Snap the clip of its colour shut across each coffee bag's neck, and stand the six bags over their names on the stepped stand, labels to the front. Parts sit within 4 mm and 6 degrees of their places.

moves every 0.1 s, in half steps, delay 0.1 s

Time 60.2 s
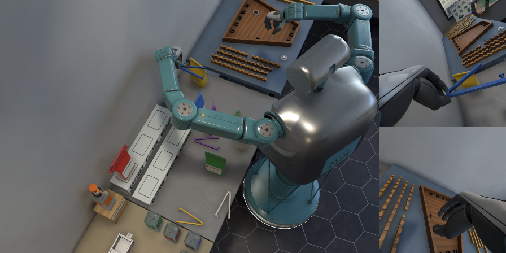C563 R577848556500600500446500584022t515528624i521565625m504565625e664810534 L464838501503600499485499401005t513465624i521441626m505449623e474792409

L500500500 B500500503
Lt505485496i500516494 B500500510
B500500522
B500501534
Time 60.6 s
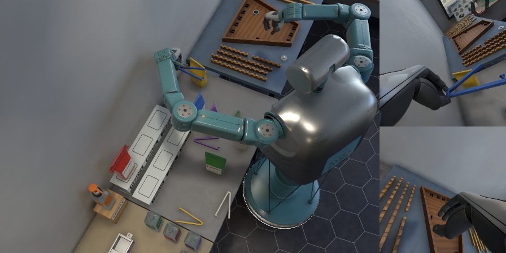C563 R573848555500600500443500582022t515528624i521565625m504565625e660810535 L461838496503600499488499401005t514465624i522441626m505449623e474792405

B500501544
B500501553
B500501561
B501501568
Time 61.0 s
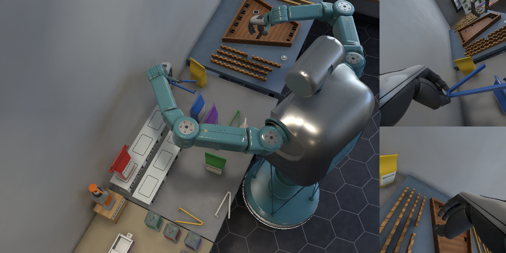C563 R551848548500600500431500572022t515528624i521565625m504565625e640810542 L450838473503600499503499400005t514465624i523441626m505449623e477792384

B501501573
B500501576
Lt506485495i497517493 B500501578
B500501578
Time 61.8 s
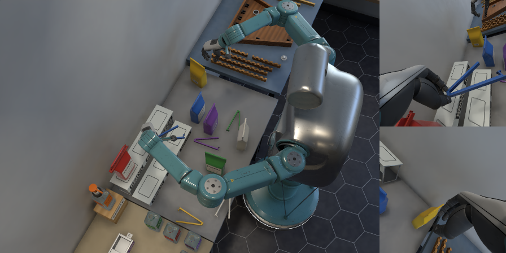C563 R497848510500600500406501535022t515528624i521565625m504565625e580810544 L439838398503600501546500411006t515466625i520441626m505449623e502792331

B500501550
B500501541
B500501530
B500500519
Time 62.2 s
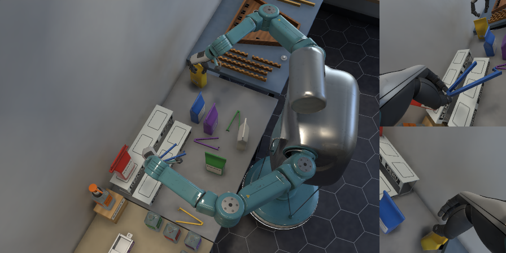C563 R485848495500600500403500523022t515528624i521565625m504565625e563810539 L442838377503600501557500418006t516466625i520441626m505449623e513792318

hold
Lt503485495
hold
hold
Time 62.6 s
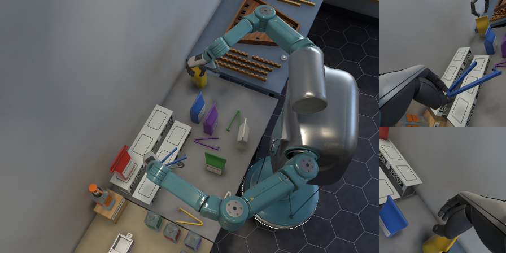C563 R484848494500600500402500522022t515528624i521565625m504565625e562810539 L442838375503600501558499419006t516466625i520441626m505449623e514792317

hold
Rt500494500i500506500m500506500 L501500506
Rt500489500i500512500m500512500 L505502513500498500500t502485495
Rt500484500i500516500m500516500 L510504523500496498500
Rt500482500i500518500m500518500 L513508531500494498500
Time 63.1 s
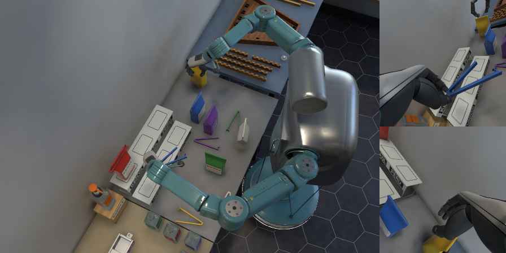C563 R484848494500600500402500522036t515522624i522573625m504573625e562810539 L443838377503600501559499419006t515466625i520441626m505449623e514792317

Rt500481500i500518500m500518500 L519510548502490498500
Rt500484500i500515500m500515500 L522512559502488498500
Rt500490500 L529512573502486496500e488486523
L532516584502486496500e487480533
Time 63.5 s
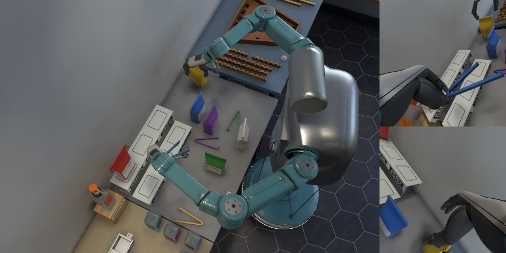C563 R484848494500600500402500522078t515501625i522593625m504593626e562810539 L447841387505600502565499424005t515466625i520441626m505449623e513790320

L535518590502484496500e484480539
L537520592503482494500e481480548
L537518594503482494500e483478552
L537518594504482496500e482478560
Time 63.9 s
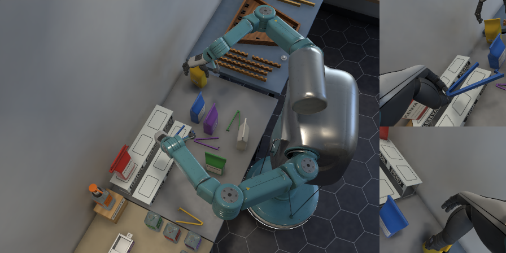C563 R484848494500600500402500522083t515498624i522595625m504595625e562810539 L454844406508600505573497432005t515466625i520441626m505449623e509786330

R500500498498502500500 L539518594504482496500
R503502494494504501500 L539520594504482496500t502486496i500517494
R503500490490506503500 L537518594504482496500
R505502486485508505500 L537518592504482496500
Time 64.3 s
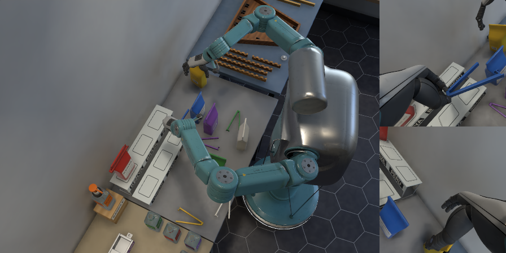C563 R485849493500600497403500523083t515498624i522595625m504595625e562811539 L462848426509599508581497441005t514466625i521441626m505449623e505783344

R506502479479510506500 L533516586504482496500e492494578
R507504475475514507500 L530516578502484496500t504485495e496494576
R509502473473516509500 L525514565502488496500
R509504471471518511500 L523516553504490498500
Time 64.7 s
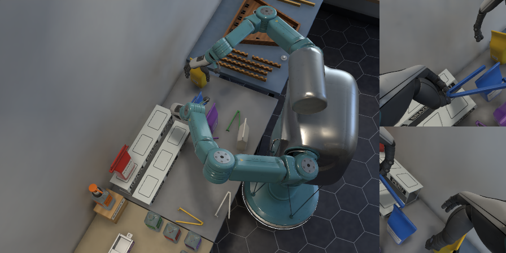C563 R486849488494598482405500532083t515498624i522595625m504595625e565813540 L469852443511599511587496451005t513466625i522442626m505449623e504783359

R509506471473516511500 L514520536
R509508475477514510500 L508524523502496500500
R506514481481510508500 L503522510
R503520486487508505500 L502516502
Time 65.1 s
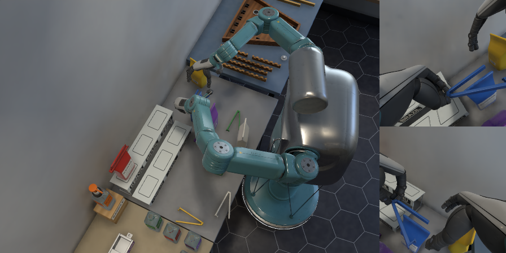C563 R487850482484593466409500542083t515498624i522595625m504595625e568817541 L472856450511599513589496455005t513466624i522442626m505449623e504785364

R503520492494504503500 L500508498
R502518496
R500512498 L500500500t506485495
R500504500498500500500
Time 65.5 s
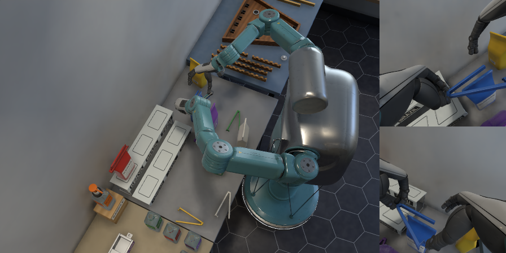C563 R487854480481591463410500544083t515498624i522595625m504595625e569819541 L472857450511599513589496455005t513466624i522442626m505449623e503786364

R500500500
R500500500500500500500
hold
Rt500502500i499498500m500499500 L500500500500498500500
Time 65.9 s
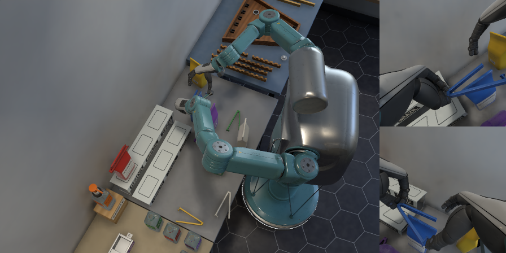C563 R487854480481591462410500544083t515498624i522595625m504595625e569819541 L472857450511599513589496455005t514466624i522442626m505449623e503786364

Rt500508501i499494501m500497500 L500502500
Rt500502501i500497501m500499500 L500502500500496502500
Rt500499500i500501500 L500504498502492504500
Rt500497499 L502506498501490506500e498508500
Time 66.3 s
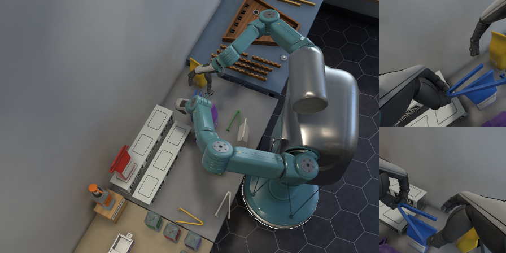C563 R487854480481591462410500544077t515501625i521592626m504594625e569819541 L472858450509599514591498458005t514466624i522442626m505449623e504786365

L502510498501488506500
R502502500 L500514498502490504500
R502506500498502502500 L500520500502494502500
R504514498 L502526500
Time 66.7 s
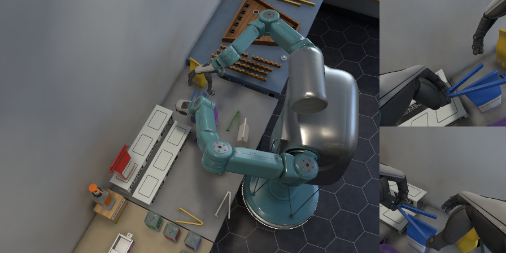C563 R488854480481590462410500544080t515500624i521594625m504594625e569820541 L472861450505599516593501464005t514466624i522442626m505449623e503788365

R506520499496502502500 L502532500
R506526499496502502500 L502530502500498502500
R504530500 L504526504
R502534500 L507516511500496500500
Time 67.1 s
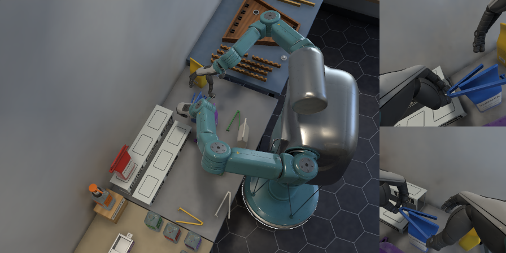C563 R489859480479589460411500546080t515499624i521594625m504594625e571822542 L472867450504599516594502465005t514466624i522442626m505449623e502792366

R500534500 L510508517500494500500
R500532500 L512502519500494500500
R500530500e502506500 L510500517500496500500
R500526500 L505500511
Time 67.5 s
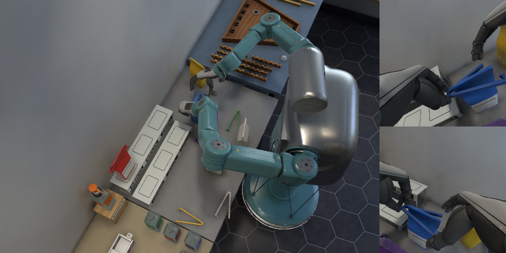C563 R489866480479589460411500545080t515499624i521594625m504594625e572825541 L475868454503599516595502469005t514466624i522442626m505449623e503793370

R500518500 L502500504500498500500
R500510500
hold
hold
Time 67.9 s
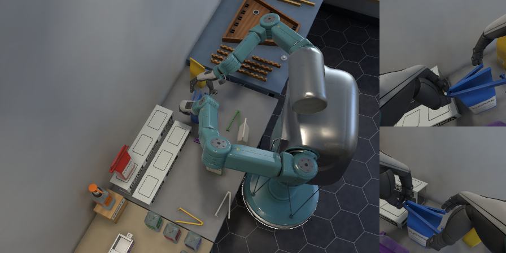C563 R489869480479589460411500546080t515499624i521594625m504594625e572826541 L475868454503599516595502470005t514466624i522442626m505449623e503793371

hold
R500498500500502500500t500506500i500495500m500495500
hold
Rt500506500i500495500m500495500 L500500500500498500500t506485496i498517493
Rt500505500i500495500m500495500 L500500500500496500500
Rt500505500i500495500m500495500 L502500500500496500500
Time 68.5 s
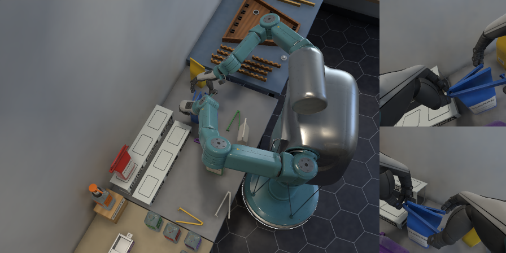C563 R489868480479589460411500546069t515505624i521589625m504589625e572826541 L475868454503599516596502470006t514467625i521442626m505449623e503794371

Rt500505500i500495500m500495500 L502500500500494500500
Rt500505500i500495500m500495500 L502500500500492500500
Rt500505500i500495500m500495500 L500500500500492500500t503483495i500516494
Rt500504500i500495500m500495500 L500500500500492502500
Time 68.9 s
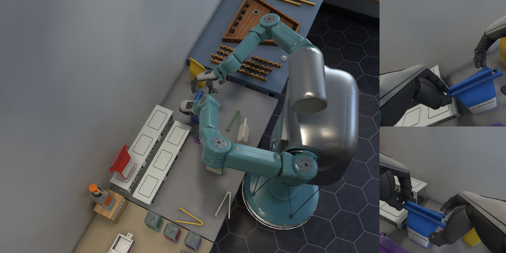C563 R489868480479589460411500546058t515511624i521583625m504583626e572826541 L475868454502599516597502475007t516467625i520442626m505449623e503794372

Rt500504500i500495500m500495500 L500500498500490502500
Rt500504500i500495500m500495500 L502500500500490500500
Rt500504500i500495500m500495500 L502500500500492500500
Rt500504500i500495500m500495500 L502500500500492500500
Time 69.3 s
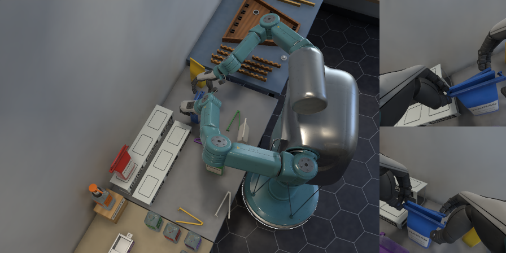C563 R489868480479589460411500546046t515516624i521576625m504577626e572826541 L475868454501599516598502482006t515467625i522442626m505449623e503794374

Rt500504500i500495500m500495500 L500500500500494500500
Rt500504500i500495500m500495500 L500500500500496500500
Rt500504500i500495500m500495500 L500500500500496502500
Rt500504500i500495500m500494500
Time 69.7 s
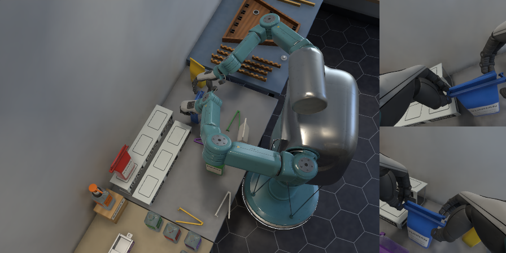C563 R489868480479589460411500546037t515520624i521571625m504572626e572826541 L475868454500599516599503485006t515467625i522442626m505449623e503794375

Rt500504500i500495500m500494500 L500500500500498500500
Rt500504500i500495500m500494500
Rt500504500i500495500m500494500
Rt500504500i500495500m500494500
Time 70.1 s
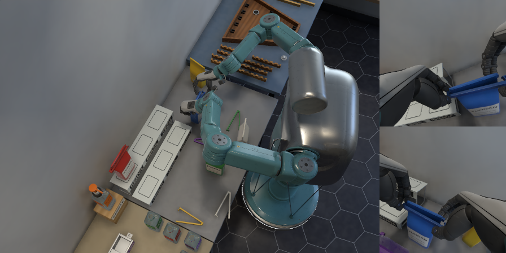C563 R489868480479589460411500546026t515524624i521565625m504565626e572826541 L475868454499599516599503486006t514466625i522442626m505449623e503794375

Rt500504500i500495500m500499499
Rt499500500i500495500
Rt500499500
Rt501511497i500493497m500494498
